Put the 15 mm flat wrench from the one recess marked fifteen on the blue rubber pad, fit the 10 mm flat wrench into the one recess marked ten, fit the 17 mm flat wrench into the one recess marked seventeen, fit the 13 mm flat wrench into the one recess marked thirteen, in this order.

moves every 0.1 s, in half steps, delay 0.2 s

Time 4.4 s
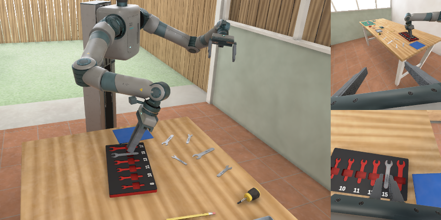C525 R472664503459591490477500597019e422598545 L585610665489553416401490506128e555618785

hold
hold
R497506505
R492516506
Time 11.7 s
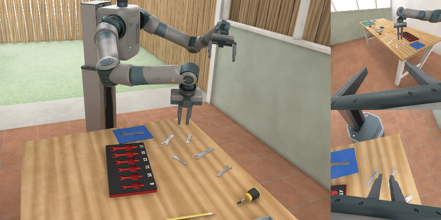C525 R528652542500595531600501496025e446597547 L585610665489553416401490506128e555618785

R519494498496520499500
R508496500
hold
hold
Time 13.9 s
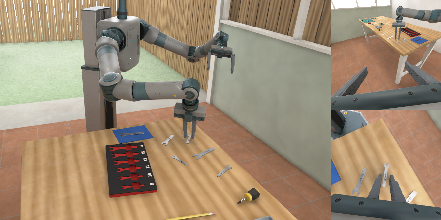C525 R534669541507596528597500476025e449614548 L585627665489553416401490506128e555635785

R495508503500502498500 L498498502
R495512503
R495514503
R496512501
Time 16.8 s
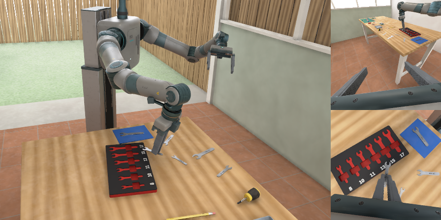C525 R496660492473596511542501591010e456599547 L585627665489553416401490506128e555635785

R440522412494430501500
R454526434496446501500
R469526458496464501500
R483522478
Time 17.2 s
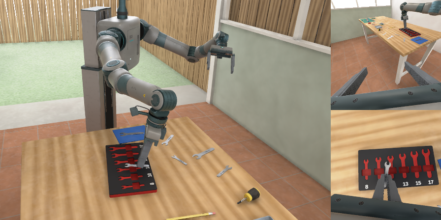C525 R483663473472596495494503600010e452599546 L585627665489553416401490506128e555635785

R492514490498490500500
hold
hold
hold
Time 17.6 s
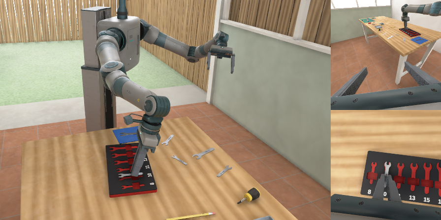C525 R480667467472595489478505598010e451600546 L585627665489553416401490506128e555635785

hold
hold
hold
R498496508
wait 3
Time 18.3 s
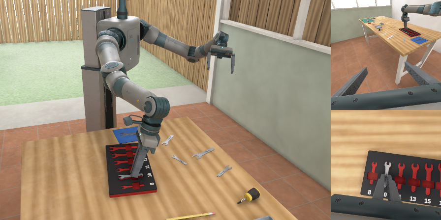C525 R480668467473596489477505597010e451600546 L585627665489553416401490506128e555635785

hold
R497498503
R497500503
R497502503
R497504503
R499506504
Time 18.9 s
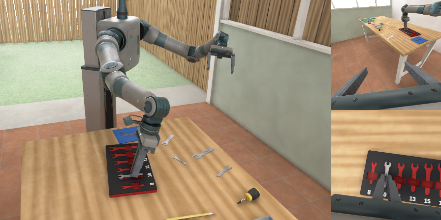C525 R479668467473596489478505597010e450601546 L585627665489553416401490506128e555635785

R499508506
hold
hold
hold
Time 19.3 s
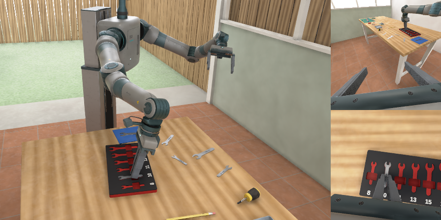C525 R479669467473596489478504597010e451601546 L585627665489553416401490506128e555635785

R497498503500498500510
R497498503500500500505
R497498503500500500494
R497492505e505492503
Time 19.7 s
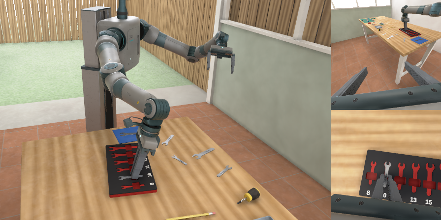C525 R480669467473596489477505597019e450602546 L585627665489553416401490506128e555635785

R501482506e504486501
R509464512500498500500
R524454522500494500518
R548454540500490502500
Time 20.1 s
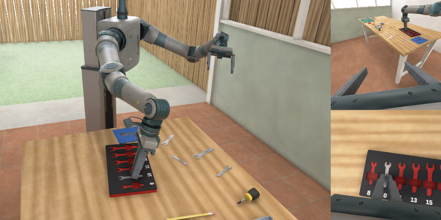C525 R480669467472595489477505597013e450601546 L585628665489553416401490506128e555635785

R573458556499486504500
R598466572501482506500
R615472582501478506500
R625480590500476508500
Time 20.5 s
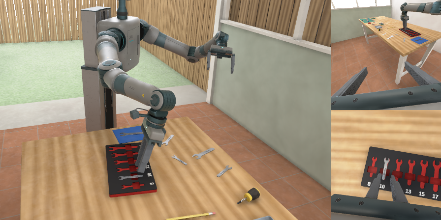C525 R486662472472595487473505596031e448598545 L585627665489553416401490506128e555636785

R625486592500476508500
R627492593500476508500
R627496593500476508500
R628502593498476508500
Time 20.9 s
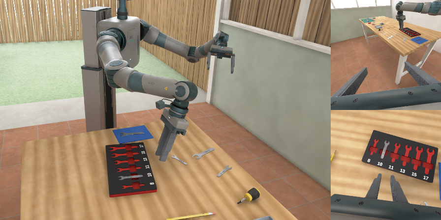C525 R505659485470594483461504592031e457599547 L585628665489553416401490506128e555636785

R628506593498476508500
R627512593498476508500
R623516590498478508500e616504568
R612522583497480505500e606506567
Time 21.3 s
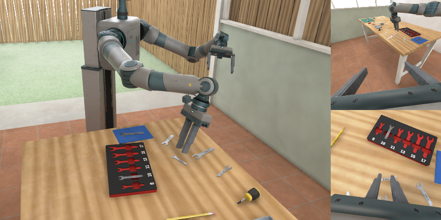C525 R526659499468592479449502586031e471600553 L585628665489553416401490506128e555636785

R598524572497482503500
R575528556497486503500
R554532543500488502500
R533528528
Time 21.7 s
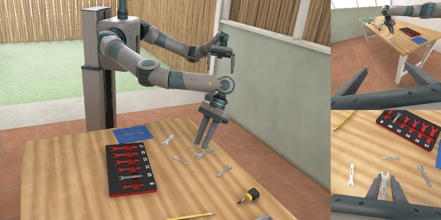C525 R545663512467591474439501579031e487601563 L585627665489553416401490506128e555635785

R517520516
R506510508498498500500
hold
R497500503
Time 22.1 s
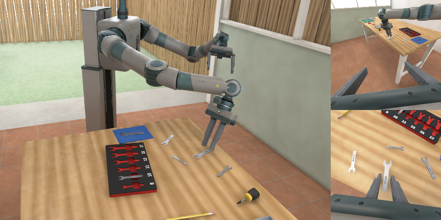C525 R552668518467590472435500576031e494603569 L585628665489553416401490506128e555635785

hold
hold
hold
hold
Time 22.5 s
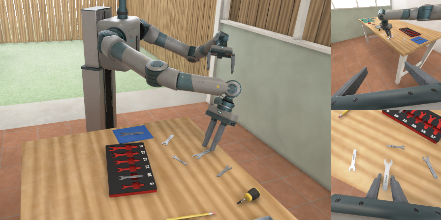C525 R553669518468590471435501576031e495604569 L585627665489553416401490506128e555635785

hold
R496496501
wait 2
R496498501
hold
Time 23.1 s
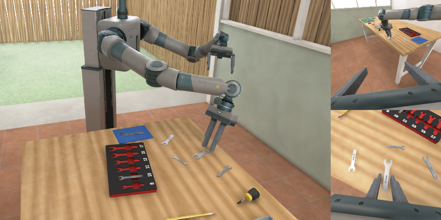C525 R552669518468590471435501576031e494604569 L585627665489553416401490506128e555635785

hold
R497502503
R497508505502500500500
R497512505
R497512505
R497510505
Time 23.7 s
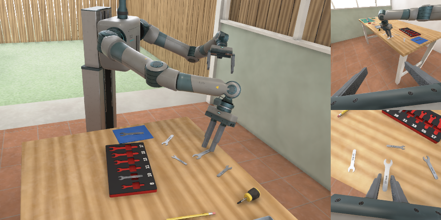C525 R552670518468590472435500576031e494604569 L585627665489553416401490506128e555635785

R497508503
R497506503
R497502503500500500470
hold
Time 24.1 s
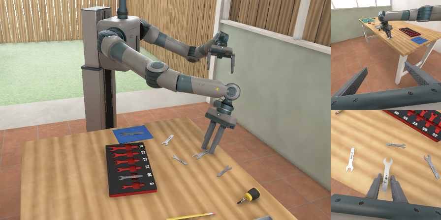C525 R552672518467590472435500576030e495605569 L585627665489553416401490506128e555635785

R497500503
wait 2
R497492503
R495482503
R481466502500502500500
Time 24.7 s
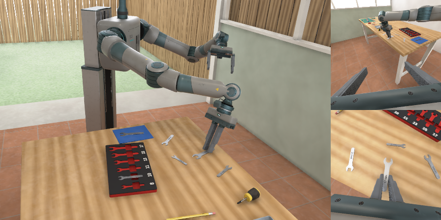C525 R552672518467590472435500576016e495605569 L585627665489553416401490506128e555635785

R461452501500506500500
R426448500500512500500
R395450501500518500500
R363456497500522500500e373488420
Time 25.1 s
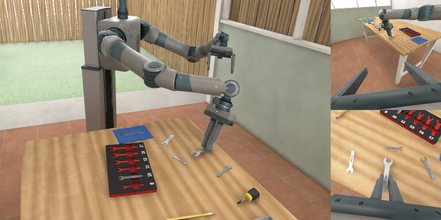C525 R549667518467590472436500577016e492604567 L585628665489553416401490506128e555635785

R343462497502526500500e358468420
R328470498502528500500e347450426
R323478501504530501500e344454440
R319488502503530503500e345466452
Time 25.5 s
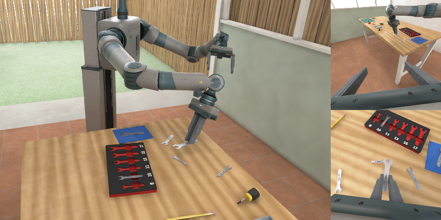C525 R529661517465590475445501583016e472602554 L585627665489553416401490506128e555635785

R320494500503530503500
R321500500502530502500
R326504499502530500500
R340512500502528500500
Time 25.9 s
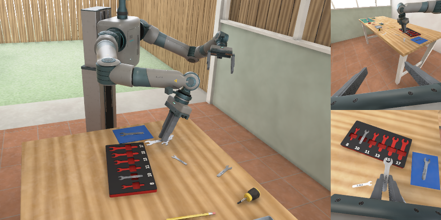C525 R501659516461590482459501591016e446596544 L585628665489553416401490506128e555636785

R358518500502524500500
R391526500502520502500
R420528500500514502500
R451526501
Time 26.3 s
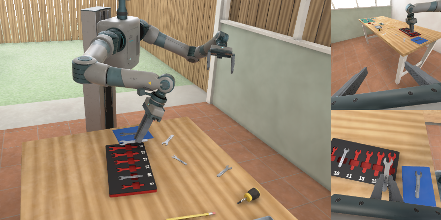C525 R476661516459591488472500596016e422595543 L585627665489553416401490506128e555636784

R473522502500504500500
R487512503
hold
R498500502
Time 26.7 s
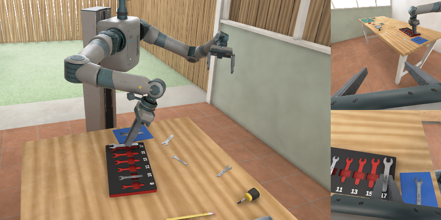C525 R468666516458590490477500597016e414594543 L585627665489553416401490506128e555636785

hold
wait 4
R502496502
hold
hold
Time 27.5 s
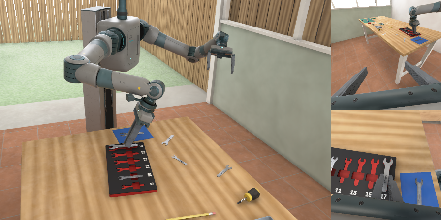C525 R467667516458590491477500597016e413594543 L585627665489553416401490506128e555636784

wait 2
R497500503
R497504503500498500500
hold
R497504503
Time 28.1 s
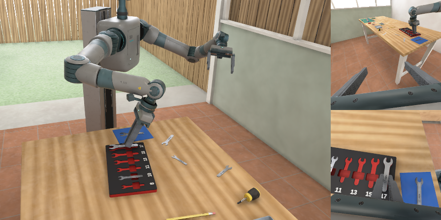C525 R468667516458590491477500597016e414594543 L585627665489553416401490506128e555636785

R497504503
R497506503
R500506502
R500506502
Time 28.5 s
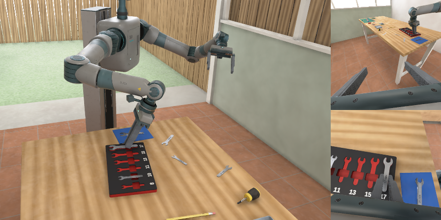C525 R467668516458590490476500597016e413594543 L585627665489553416401490506128e555636785

R500504502
hold
hold
R500500502500500500510
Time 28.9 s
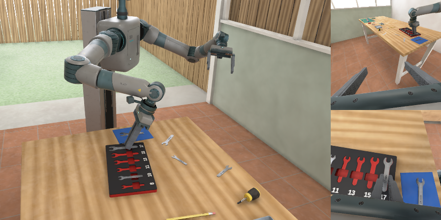C525 R467669516458590490476499597016e414595543 L585627665489553416401490506128e555636784

R500500502500500500505
hold
R500500502500500500495
R498496502
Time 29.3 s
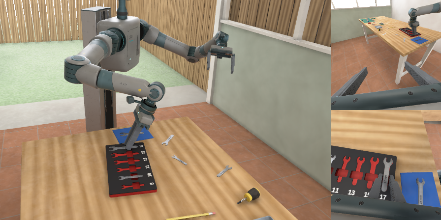C525 R467669516458590490476500597024e414595543 L585627665489553416401490506128e555636784

R497488503
R499478504
R510462509500494500500
R525452516500484500508
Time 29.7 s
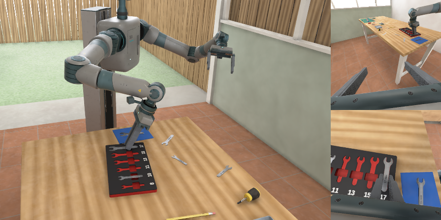C525 R467669516458590490476499597019e414595543 L585627665489553416401490506128e555636784

R554448533500468498500
R579454549500454500500
R607466563500438500500e571502496
R625480574500428500500e587504497
